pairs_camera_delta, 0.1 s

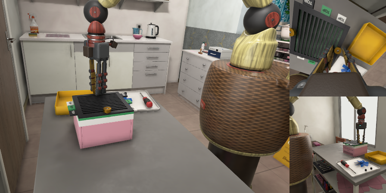R -190 -35 810, -8 93 37, -76 -30 58, 34. Camera 434, 7 -92 -37

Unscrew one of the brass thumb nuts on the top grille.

position x=-1 y=+0 z=+0 rotation rx=-2.4 ry=+26.4 rz=+10.4
